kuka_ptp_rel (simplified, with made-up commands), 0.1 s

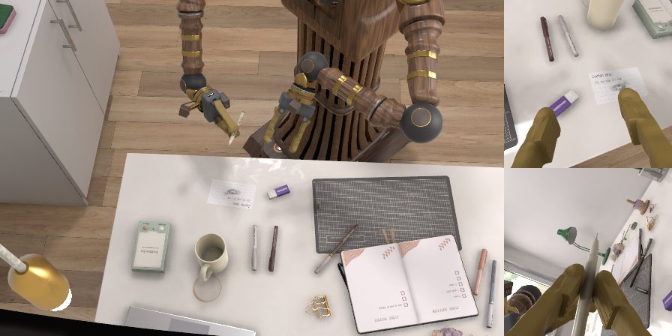R joints 91 -2 26 64 -89 69 -72, 540 112 178, 13 98 12, 10 11 -99, 8. L joints 69 49 92 133 23 97 126, 465 216 167, 71 21 -67, 56 -75 35, 56. Torso joints 381. Camera 983 791 1484, -28 -38 -88, -75 65 -5

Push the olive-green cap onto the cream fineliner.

R: PTP_REL {A1 2.00, A2 -0.11, A3 0.26, A4 3.97, A5 1.09, A6 -1.37, A7 -5.06}
R: GRIP(0.0)
L: PTP_REL {A1 0.38, A2 2.51, A3 -0.83, A4 -0.45, A5 1.49, A6 -0.77, A7 -2.58}
L: GRIP(58.8)
